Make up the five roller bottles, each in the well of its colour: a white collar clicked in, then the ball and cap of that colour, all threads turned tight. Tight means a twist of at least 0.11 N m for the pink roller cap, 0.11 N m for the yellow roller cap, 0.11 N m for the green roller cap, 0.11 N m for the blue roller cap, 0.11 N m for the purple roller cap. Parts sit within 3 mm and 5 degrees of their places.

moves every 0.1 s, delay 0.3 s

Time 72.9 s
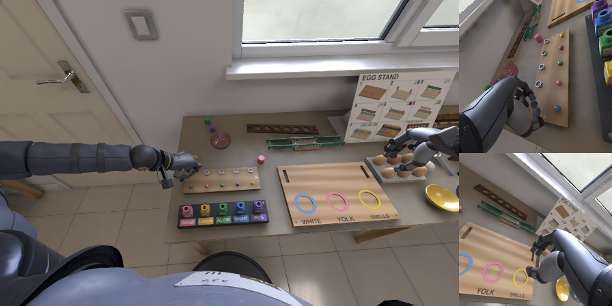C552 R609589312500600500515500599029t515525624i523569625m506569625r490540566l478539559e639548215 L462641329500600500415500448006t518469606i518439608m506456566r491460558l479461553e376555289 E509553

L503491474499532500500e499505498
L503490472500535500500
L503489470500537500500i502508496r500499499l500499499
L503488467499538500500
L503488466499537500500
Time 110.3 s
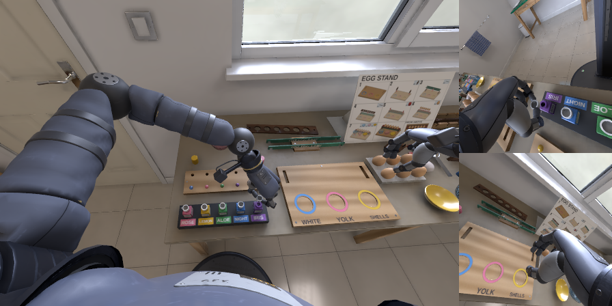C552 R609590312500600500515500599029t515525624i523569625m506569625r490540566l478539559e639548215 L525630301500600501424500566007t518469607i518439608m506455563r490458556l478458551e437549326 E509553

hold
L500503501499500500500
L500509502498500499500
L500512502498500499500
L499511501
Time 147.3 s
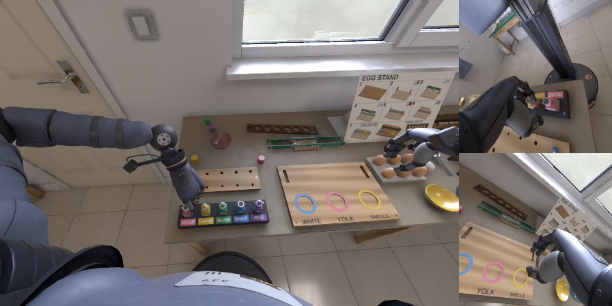C552 R609589312500600500515500599029t515525624i523569625m506569625r490540566l478539559e639549215 L467629298501600500444500583003t518467606i519443608m507455562r490457556l478459551e387551302 E509553

hold
L499507502e502498503
L499513503e506502505
L500513503
L500510501
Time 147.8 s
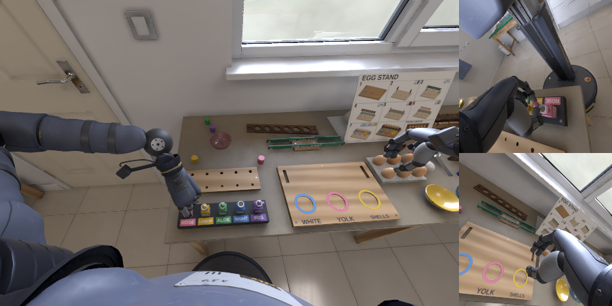C552 R609589312500600500515500599029t515525624i523569625m506569625r490540566l478539559e639549215 L466630296501600500444500583003t518467606i519443608m507455562r490457556l478459551e386551301 E509553

L500506500
hold
hold
L500500500t500497498i500504498
L500499500t500500501i500501500
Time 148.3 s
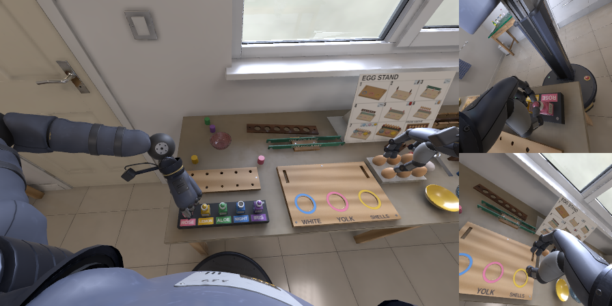C552 R609589312500600500515500599029t515525624i523569625m506569625r490540566l478539559e639549215 L466634297501600500444500583003t518467606i519443607m507455562r490457556l478459551e387552302 E509553

L500497500t500502500i500499500
L499494500t500503500i500498500
L499492500500500501500t500504500i500497499
L499492500t500504499i500497499
Lt500502500i500496500m500501502r500501501l500501501
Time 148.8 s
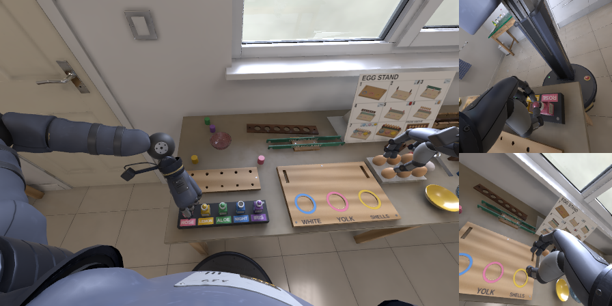C552 R609590312500600500515500599029t515525624i523569625m506569625r490540566l478539559e639549214 L466633297501600500444500583006t518469607i519441608m507455562r490457556l478459551e386552301 E509553

Lt500499499i499497500m500501505r500501502l501502503
Lt500499500m500501506r500502506l500502505
Lt500499500i499499500m500500506r500501504
Lt500496500i500504500m499500508r500502508l500500506
Lt500495500
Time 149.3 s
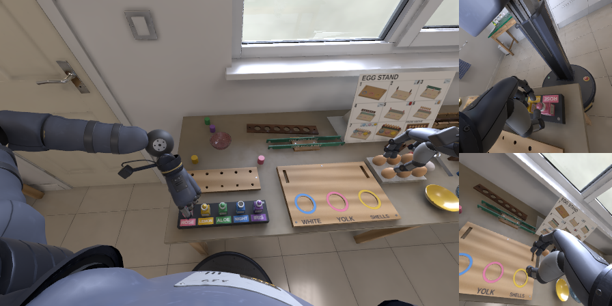C552 R609589312500600500515500599029t515525624i523569625m506569625r490540566l478539559e639549215 L466631297500600500444500583010t518471606i518436607m507456567r490458558l479461554e386551301 E509553

L500501500i500504500l501500503
Lt500497500i501505500m500500501
L500502500
Lt500498500i501505500
L500502500t500498500i500505500
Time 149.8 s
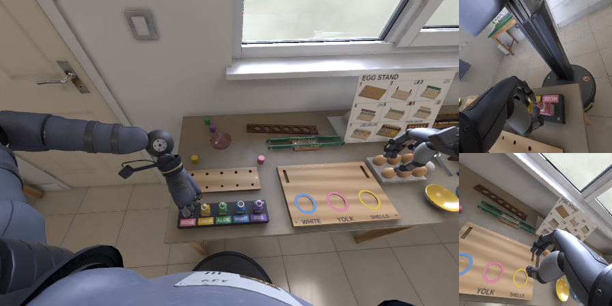C552 R609589312500600500515500599029t515525624i523569625m506569625r490540566l478539559e639549215 L466631297500600500444500583003t518466606i518440608m506456574r490460566l479461559e386551301 E509553

L500507500t500498500i500505500
L499511500t500498500i500504500
L499515500t500498498i500503499
L498517501m500500499r500499498l500500499
L498517501i500502500m500500498
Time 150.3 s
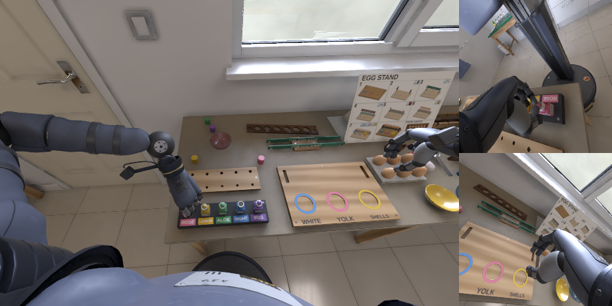C552 R609590312500600500515500599029t515525624i523569625m506569625r490540566l478539559e639549215 L466633297500600500444500583000t517464606i519446607m506456574r490460566l479461560e386552302 E509553

Ll500500498
hold
hold
L498505500t500498502m500500499r500500499
L498497501t500501503i500500503r499500500
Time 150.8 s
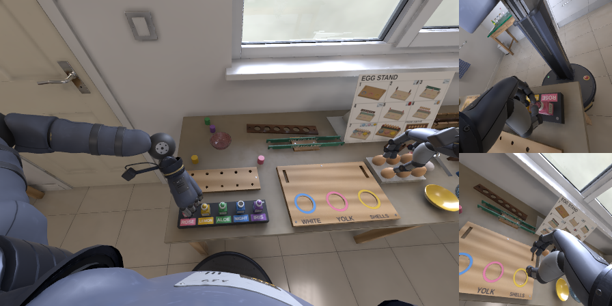C552 R609590313500600500515500599029t515525624i523569625m506569625r490540566l478539559e639549215 L466634298500600500444500583000t518464603i519444604m506456572r490459564l479461558e387553303 E509553

L498490503500499500500t500506504i499493503m500500501r500500501l500500501e498493498
L499485508500498500500t500509503i498488502m500500502r500500502l500500502e499490499
L499488521500495500500t500508502i498489501m500500502e500493500
L498495536500492500500t500505500e502498502
L497506543500490500500t500502499m500500501e506503505
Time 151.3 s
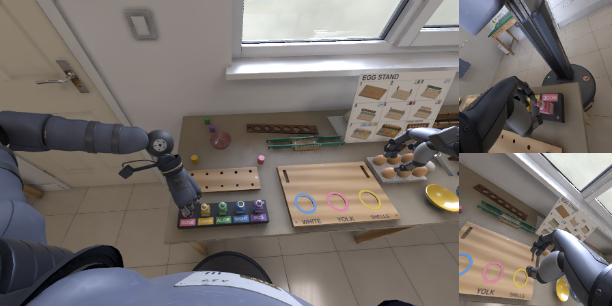C553 R609589312500600500515500599029t515525624i523569625m506569625r490540566l478539559e639549214 L466630299500600500443500582006t518469607i518439608m506456573r490459565l478461558e386550301 E509553

L497516542500489500500e506507506
L497526532500490500500e509511508
L498533520500491500500
L499530509501493500500
L500521503501496500500
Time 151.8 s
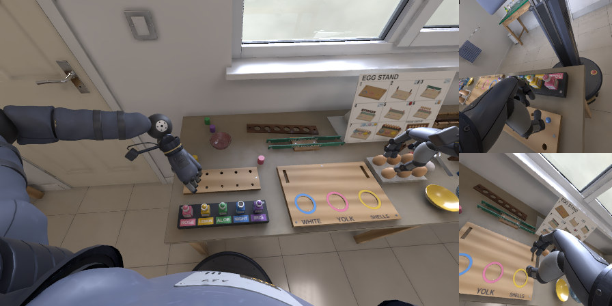C553 R609590312500600500515500599029t515525624i523569625m506569625r490540566l478539559e639549214 L464635319500600499429500571014t518473607i517433608m506456574r490459566l478461559e389553304 E509553

L500510501
L500503500
hold
hold
L500506501
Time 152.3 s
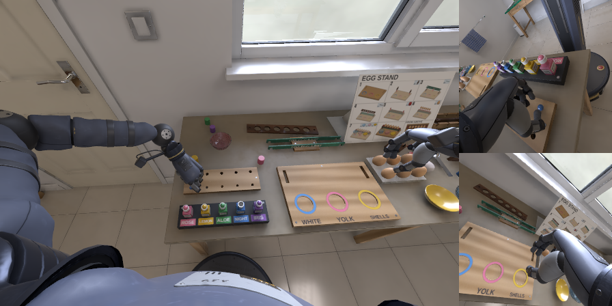C552 R609590312500600500515500599029t515525624i523569625m506569625r490540566l478539559e639549214 L464645322500600500425500566014t518473606i517433608m506456574r490459566l478461559e391558305 E509553

L500513501
L500514501
L499511500
L499507500501500499500
L500502500
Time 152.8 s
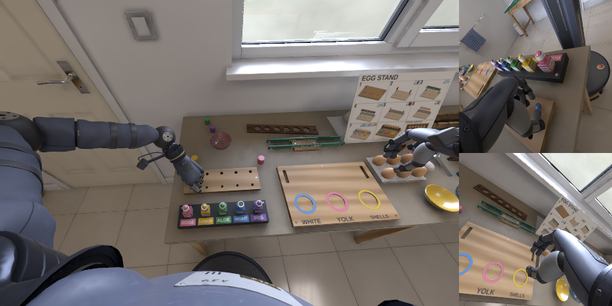C552 R609590312500600500515500599029t515525624i523569625m506569625r490540566l478539559e639549214 L464649322499600500425500566014t518473606i517433608m506456574r490459566l478461559e392560306 E509553

L500500500500500500500
hold
Lt500496500i501504500
Lt500495500
Li501505500
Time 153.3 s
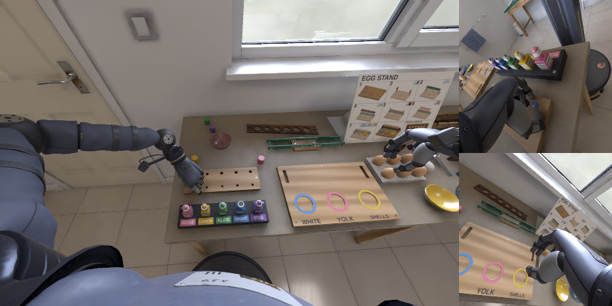C552 R609590312500600500515500599029t515525624i523569625m506569625r490540566l478539559e639549215 L464651322500600500425500566013t518473606i517433607m506456574r490459566l478461559e392561306 E509553

Lt500497500i500505500
hold
Lt500498500i500504500
Lt500499500i500500501
Lt500500499i500502499m500500499
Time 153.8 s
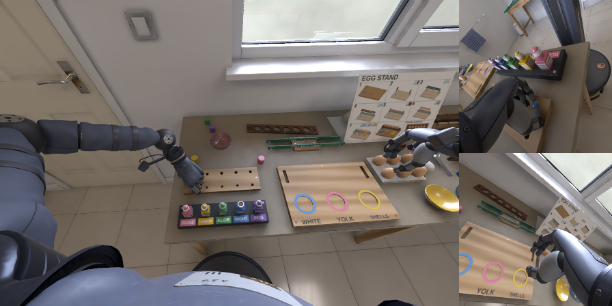C552 R609590312500600500515500599029t515525624i523569625m506569625r490540566l478539559e639549215 L464651322500600500425500566004t518468607i518440608m506456574r490459566l478461559e392561306 E509553

L500501500t500497497i501505497m500500497r500500497l501500498
Lt501494496i502507496
Li501506497m500500497r500500497l501499497
Lt501494498i501507498m500500497r500500497l501499497
Lm500500497
Lt500494498i501507497m500500497r500500497l500500498
Lm500500497r500500497l500500498
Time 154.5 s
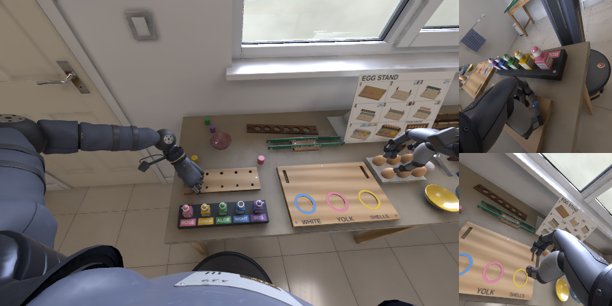C552 R609590312500600500515500599029t515525624i523569625m506569625r490540566l478539559e639549214 L464651322500600500425500566002t518466605i519442607m506456571r490459563l479460557e392561306 E509553

L500499500
L500495500m500500497r500499497l500499498e500495501
L500488500e498491500
L502480499e496490498
L510471495m500499498r499499499l500499499e497487499
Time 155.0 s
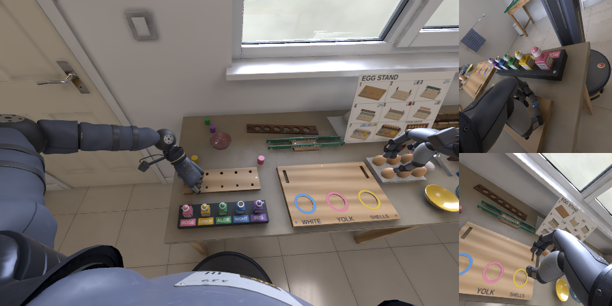C552 R609590312500600500515500599029t515525624i523569625m506569625r490540566l478539559e639549214 L464650322500600500425500566002t518466606i518442607m506456566r490459559l479460553e392560306 E509553

L519466490e500483502
L529470486
L537477482r500499499l500500499
L542485480
L544491479e529494521
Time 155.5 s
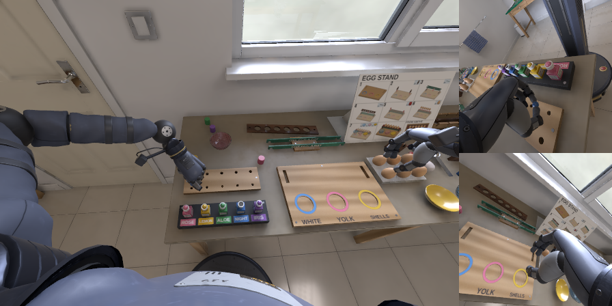C552 R609589312500600500515500599029t515525624i523569625m506569625r490540566l478539559e639549215 L470636319500600500425500566003t518466606i518442607m506455563r490458557l478458552e392553307 E509553

L545494478e534494522
L545495478e536496521
L543496479e536498519
L540497480e537497516
L530498484e529498511
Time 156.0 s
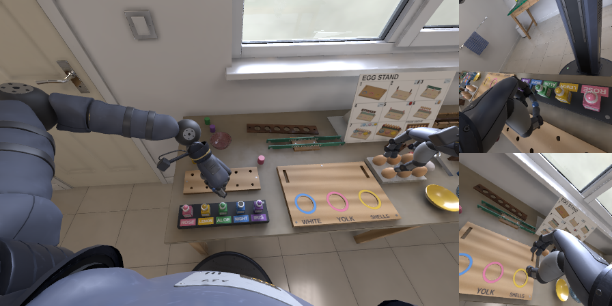C552 R609589312500600500515500599029t515525624i523569625m506569625r490540566l478539559e639549215 L493629308499600500425500566003t518466606i518442607m506455563r490457556l478458551e409549318 E509553

L520499490e521497507
L510499495e510500503
Le502501501
Re500502500
hold
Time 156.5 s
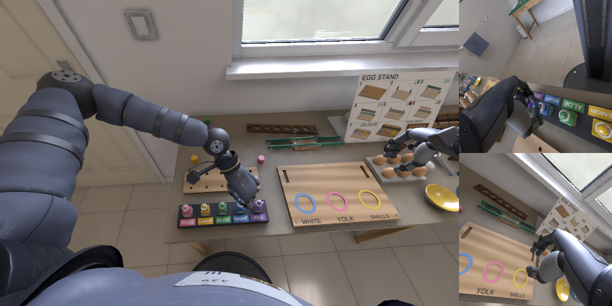C552 R609590312500600500515500599029t515525624i523569625m506569625r490540566l478539559e638549215 L510629300500600500425500566003t518466606i518442607m506455563r490457556l478458551e423549323 E509553

hold
hold
hold
L500507501
L500514502
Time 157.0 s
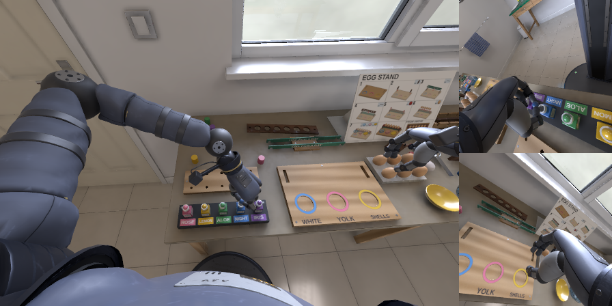C552 R609589312500600500515500599029t515525624i523569625m506569625r490540566l478539559e639549215 L510628300500600500425500566003t518466606i518442607m506455563r490457556l478458551e422549323 E509553

L500514502e504506501
L500510501
L500505500
hold
hold
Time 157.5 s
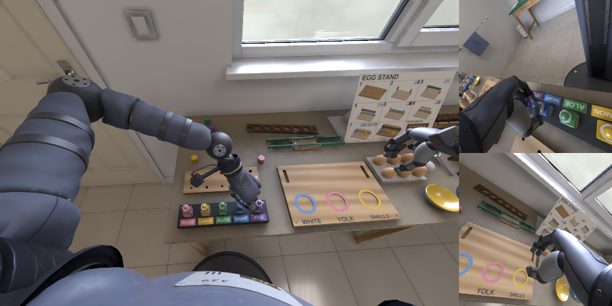C552 R609589312500600500515500599029t515525624i523569625m506569625r490540566l478539559e639549214 L510633300500600500425500566003t518466606i518442607m506455563r490457556l478458551e423552324 E509553

hold
Lt501497499i501504499
L500499500t499500500i500501500
L500496500t500502500i500499500
L500494500t500503499i500497499
L499493500t500504500i499496499
L499492500
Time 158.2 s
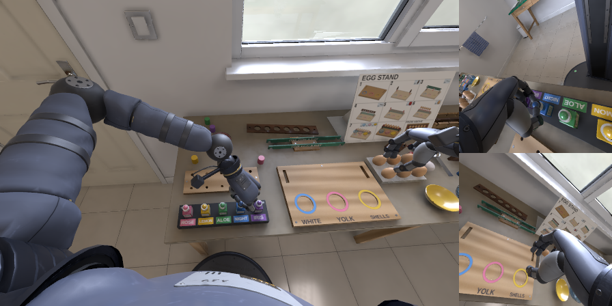C552 R609590312500600500515500599029t515525624i523569625m506569625r490540566l478539559e639549215 L510634300500600500425500566004t518467607i518441608m506455563r490457556l478458551e423552324 E509553

Lt500501500i499497500m500501503r500501502l500501502
Lm500501507r500501504l500501503
Li500499501m500502507r500503505l501503504
Lm500500506r500501506l501501505
Lt500496500i500503500m500500505r500501507l501501506
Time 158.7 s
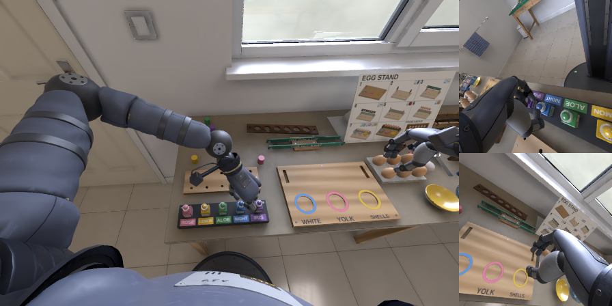C552 R609589312500600500515500599029t515525624i523569625m506569625r490540566l478539559e639549215 L510631300500600500425500566010t518471606i518437607m506456564r490458557l478459552e423550323 E509553

Lt500495500i501505500m500499504r500500505
L500501500
Li501505500
L500502500t500498500i500505500
Li500505500
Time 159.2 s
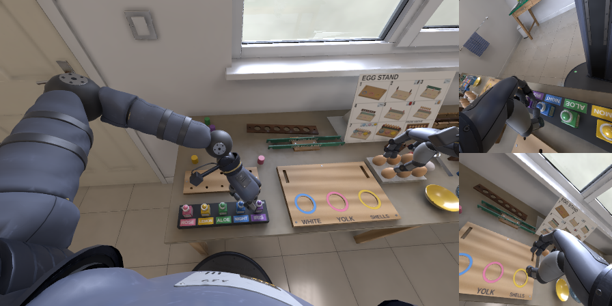C552 R609589312500600500515500599029t515525624i523569625m506569625r490540566l478539559e639549215 L510631300500600500425500566004t518467606i518439608m506457574r490460566l479461559e423550323 E509553

L500502500t500498500i500505500
L500507500t500497501i501505500
L500512499t500497500
L499514500t500497500
L498518500
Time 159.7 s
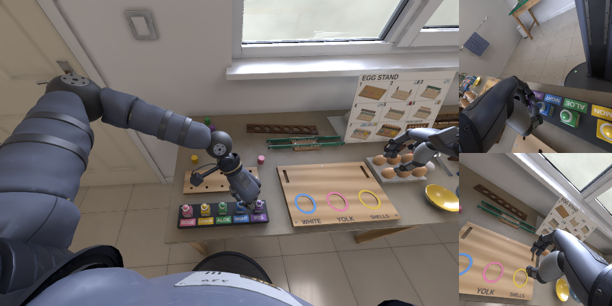C552 R609589312500600500515500599029t515525624i523569625m506569625r490540566l478539559e639549215 L510632301500600500425500566000t518464606i519446608m507456574r490460566l479461560e423552324 E509553

L498518500
hold
hold
hold
L498508500t500504503i498490503e503499501
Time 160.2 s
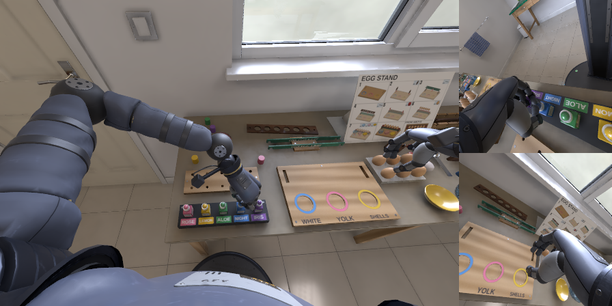C552 R609590313500600500515500599029t515525624i523569625m506569625r490540566l478539559e639549215 L511633301501600501425500566000t518464604i520447605m506456574r490460566l479461560e423553324 E509553

L498499500t499513504i496479503e499495500
L499491500t499515503i496476502e497493500
L499483500t499511502i498487500
L499481499t500502499i500500499
L500482499
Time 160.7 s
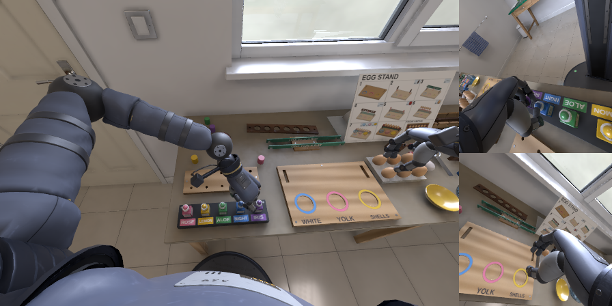C553 R609590312500600500515500599029t515525624i523569625m506569625r490540566l478539559e638549214 L510632300500600500425500566016t517474608i517430608m506456574r490460566l479461560e423550323 E509553

L500491500i500504500
Lt500499499i500502500
L500500500
hold
hold
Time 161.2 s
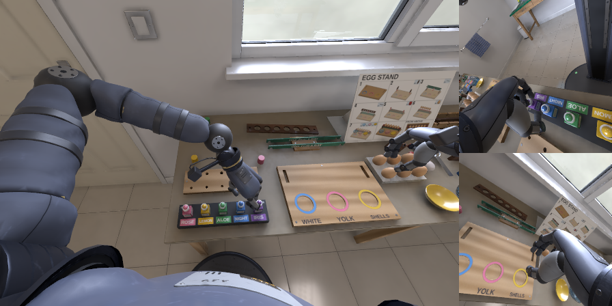C552 R609589312500600500515500599029t515525624i523569625m506569625r490540566l478539559e639549215 L510625300500600500425500566018t517476606i517430608m506456574r490460566l479461560e421547323 E509553

L500500500
Lt500501502i500499503m500500501
Lt501505509i500492511m499499512
Lt502518517i501478517m498489533
Lt499530515i504470513m499459546
Lt498530508i506477506m500445537
Li506489501m502453519
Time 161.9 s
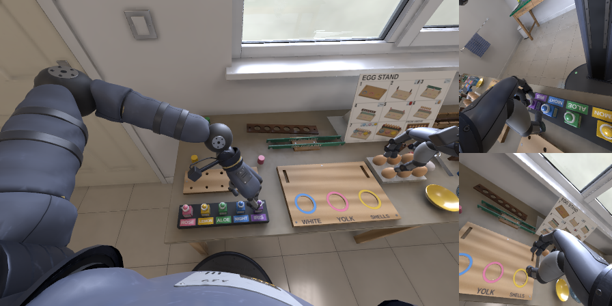C552 R609589312500600500515500599029t515525624i523569625m506569625r490540566l478539559e639549215 L510625300500600500425500566028t518482615i517421619m506456588r490460566l479461560e422547323 E509553

Lt498509498i504494499m502471503
Lt499503499
hold
hold
hold
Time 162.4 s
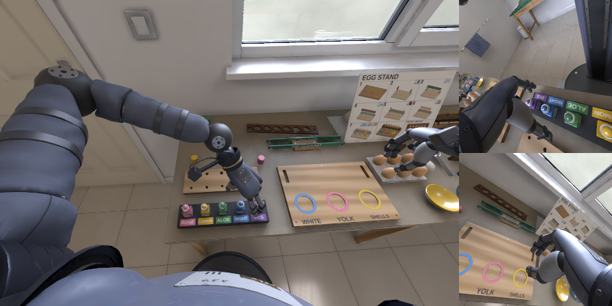C552 R609589312500600500515500599029t515525624i523569625m506569625r490540566l478539559e639549215 L510625300500600500425500566096t516512623i524395625m507395625r490460566l479461560e422547323 E509553

L496501510501498500500t500488501i500507501m500507500
L492501522501496499500t500483501i500512501m500513500
L488502534502493498500t500484501i500513501m500513500e483502494
L485503543503491498500t500487500i500511500m500513500
L484503548504490497500t500487500i500511500m500512500
L483503549504488497500t500487500i500511500m500512500
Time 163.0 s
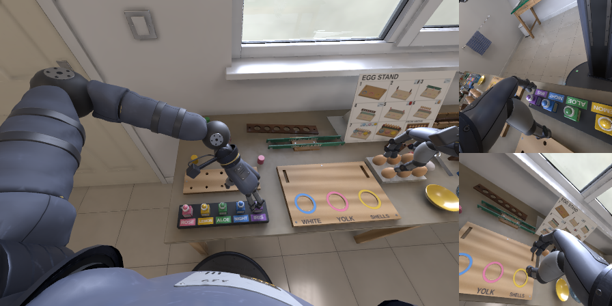C552 R609589312500600500515500599029t515525624i523569625m506569625r490540566l478539559e638548215 L508625307501600501422500562081t515499624i524404626m507403625r490460566l479461560e416548321 E509553

L483503549505487497500t500495500i500511500m500512500e484502493
L483503548506487498500t500497500i500510500m500505500e488499495
L484503548506486498500t500498500i500505500m500505500e490502494
L484502549506485498500i500504500m500503500e491503495
L483503549506485498500t500501500i500501500m500501500e496502498
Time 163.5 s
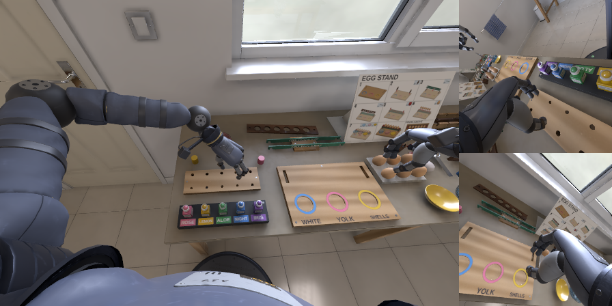C552 R609589312500600500515500599029t515525624i523569625m506569625r490540566l478539559e639549215 L499627333505599510410500544048t515484624i524421626m507421625r490460566l479461560e407550317 E509553

L484504548507485498500t500495499i500504499m500502499r500500499l500500499
L485503548507485499500t500498500i500501500m500501500r500499500l501500500
L484503548507485499500t500493499i500503499m500503499r500500499
L484503548507486500500t501487498i499506499m500507499r500500497l500500498e507501504
L485503548507486500500t499501500i500499500m500500501r500501500l500500501e511500506
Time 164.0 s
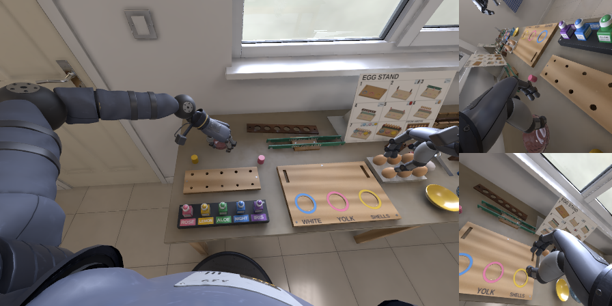C552 R609589312500600500515500599029t515525624i523569625m506569625r490540566l478539559e639549215 L490628361504597522401500517040t515481624i524427625m506425625r490460566l478461559e405552316 E509553

Re500499500 L485503548507486500500t499505501m500498501r500500501l500500501
L485505548506486501500
L485505548506487501500
L486505548506488501500e521510508
L486511545505489501500e526515509
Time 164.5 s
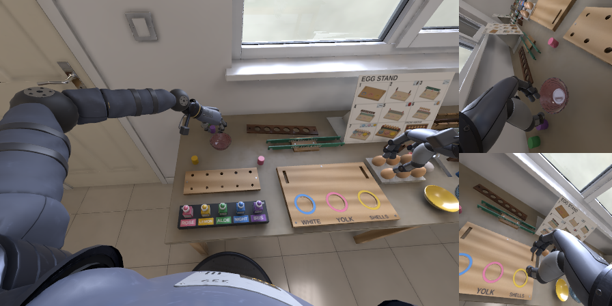C552 R609590312500600500515500599029t515525624i523569625m506569625r490540566l478539559e639549215 L481630388497594534400500490037t515479624i524427625m506426625r490460566l479461560e410555319 E509553

L488515541504491501500e529521507
L491518529503494501500
L495516518503496501500
L498509508
hold
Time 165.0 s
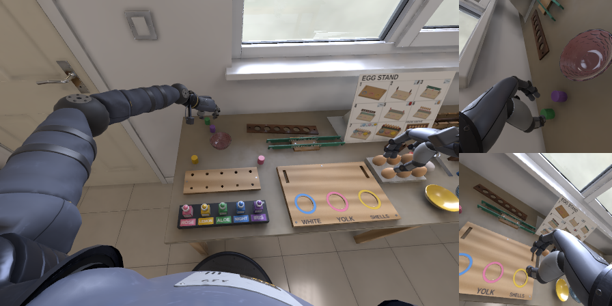C552 R609589312500600500515500599029t515525624i523569625m506569625r490540566l478539559e639549215 L472635412487591540405500470040t515481624i524426625m506426625r490460566l479461560e424564322 E509553

L500500500
hold
hold
L499507502
L497513504
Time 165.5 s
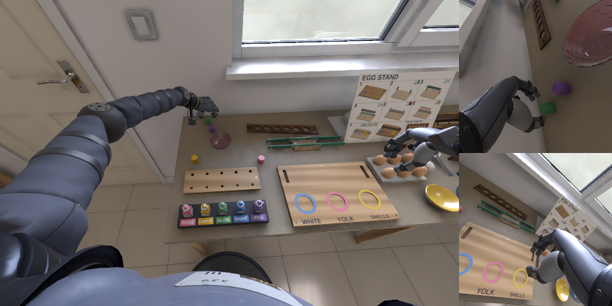C552 R609589312500600500515500599029t515525624i523569625m506569625r490540566l478539559e639549215 L471639416486590541405500468040t515481624i524426625m506426625r490460566l479461560e426567323 E509553

L498516503
L499513502
L500508500
L500502500
hold
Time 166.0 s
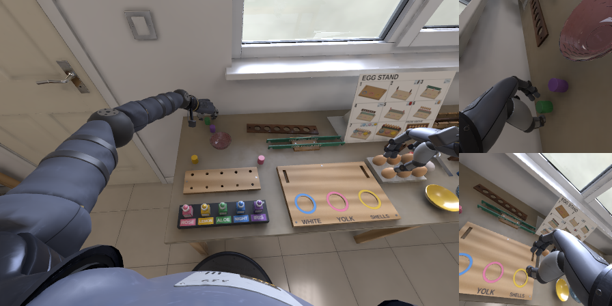C552 R609589312500600500515500599029t515525624i523569625m506569625r490540566l478539559e639549214 L471644417486590541405500468040t515481624i524426625m506426625r490460566l479461560e431572322 E509553

hold
L500500500t500495500i500504500m500504500
Lt500494500m500505500
Li500504500m500505500
Lt500495500i500504500m500505500
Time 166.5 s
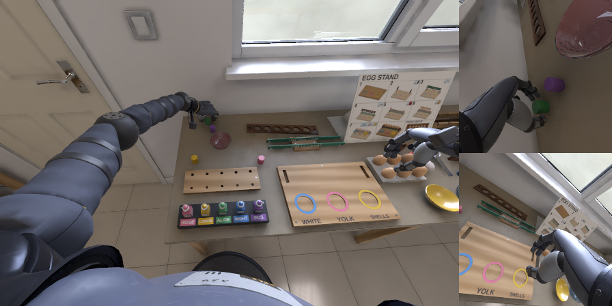C552 R609589312500600500515500599029t515525624i523569625m506569625r490540566l478539559e639549215 L471645417486590541405500468038t515480624i524427625m506426625r490460566l479461560e431573322 E509553

Lt500496500i500504500m500505500
Lt500496500i500504500m500505500
Lt500496500i500504500m500505500
Lt500501500i499500500m500502500
Lt501492498i499503499m500503499r500500499l500500499
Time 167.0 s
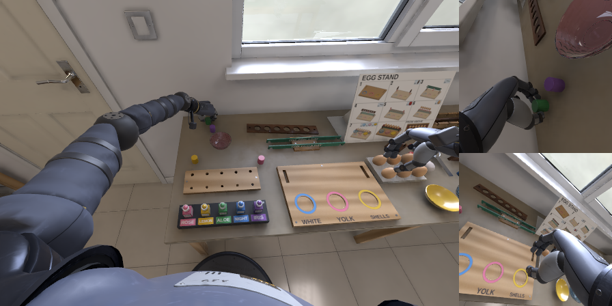C552 R609589312500600500515500599029t515525624i523569625m506569625r490540566l478539559e639549215 L471645417486590541405500468024t515473624i524433625m506434625r490460566l479461560e431573322 E509553

Lt502484495i499506498m499506497r500500497l500500497
L500499500t502477493i499510497m499509496l501500497
L500493500t502480493r500500497
L500487500t502480494i499511497r500500497l501499497
L499489500t502481494i499512497m500509497
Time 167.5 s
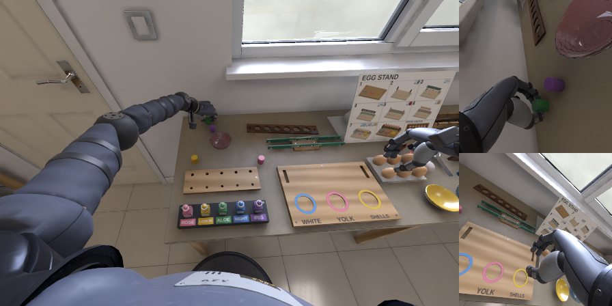C552 R609589312500600500515500599029t515525624i523569625m506569625r490540566l478539559e639549215 L471645417486590541405500468020t515470624i524434625m506437625r490460564l479461558e431573322 E509553

L499497499499500500500r500500497
Lr500500497l500500498
hold
L500499500r500499497l500500498
R500496500e500496500 L500495500e500493501
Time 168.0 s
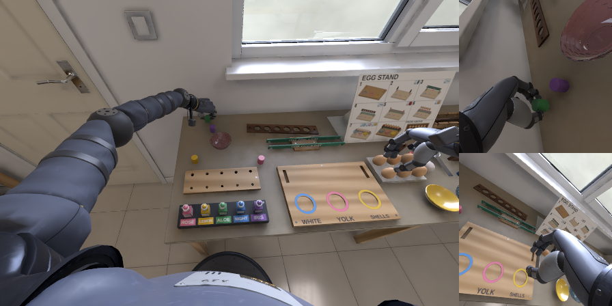C552 R609589312500600500515500599029t515525624i523569625m506569625r490540566l478539559e639549215 L471642417486590541405500468019t515469624i525434625m506437625r490460560l479460554e429570322 E509553

R500489500e500489500 L500489500e501487501
R500481499e500483500 L500481500r499499499l500499499e500482500
R500475499e500480500 L500476499e498478500
R500475499e500479500 L500475499e497476500
R500478500e500480501 L500478500i497512496r500498499l500499499e499478500
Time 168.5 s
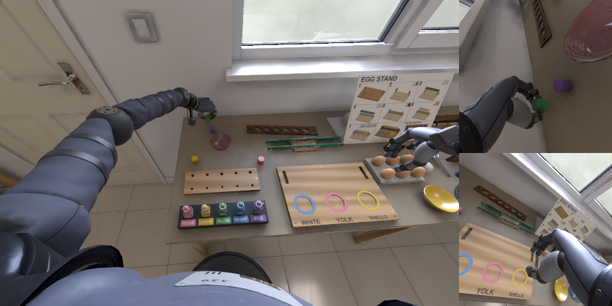C553 R609589312500600500515500599029t515525624i523569625m506569625r490540566l478539559e639549214 L471641417486590541405500468019t515469624i525434625m506437625r490459557l479460552e429569322 E509553

R500481500e500481501 L500481500e500481500
R500482501e500481500 L500482500e500481500
R500482500e500481500 L500482500e500482500
R499483499e500483500 L500482500e500483500
R499483499e500484500 L500483500e500483500
